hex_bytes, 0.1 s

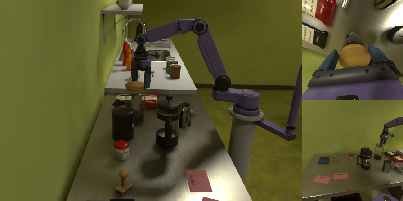R -40 434 1360, 0 100 -1, 61 -1 -79, 93. Camera 632, 1 36 93, 100 -3 0

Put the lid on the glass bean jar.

7FE8048048008008001B7
